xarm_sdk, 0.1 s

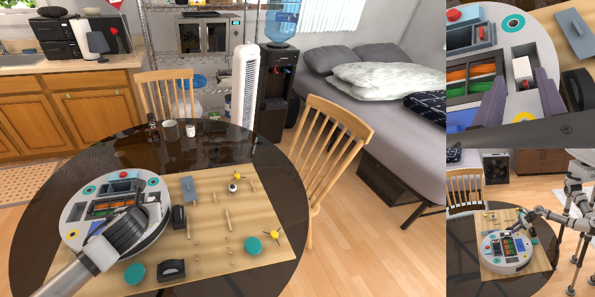R 713 35 122, 78 -16 -61, -20 -98 0, 35. Base. Camera 250 -32 656, 73 -30 -61, -37 -93 0
arm.set_servo_cartesian([713.2, 35.4, 121.7, 179.8, -52.4, -11.5])
arm.set_gripper_position(270)
base.move(0.0, 0.0, 0.0)

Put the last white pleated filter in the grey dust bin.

arm.set_servo_cartesian([712.2, 34.2, 120.1, 180.1, -53.2, -10.9])
base.move(-0.1, -0.1, 0.0)
